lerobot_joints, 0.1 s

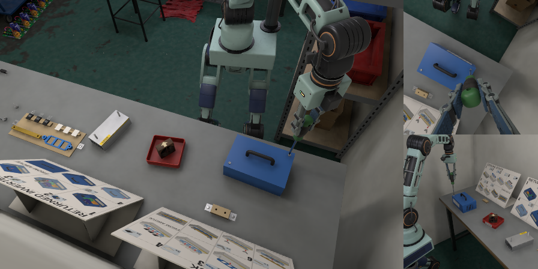R joints -12 28 20 73 -9 80 -1, 527 228 252, 0 1 -100, -52 85 0, 30. Torso joints 279. Base. Camera 976 63 875, -52 -14 -84, -18 98 -5
{"j1.pos": -11.8, "j2.pos": 28.3, "j3.pos": 19.6, "j4.pos": 72.6, "j5.pos": -9.1, "j6.pos": 80.4, "j7.pos": -0.6, "grip.pos": 22, "t1.pos": 279.5, "forward.pos": 0.0, "left.pos": 0.0, "turn_left.pos": 0.0}

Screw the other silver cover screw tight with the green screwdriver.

{"j1.pos": -8.0, "j2.pos": 28.9, "j3.pos": 25.7, "j4.pos": 72.8, "j5.pos": -11.9, "j6.pos": 80.8, "j7.pos": -26.6, "grip.pos": 0, "t1.pos": 279.5, "forward.pos": -0.1, "left.pos": -0.2, "turn_left.pos": 0.0}
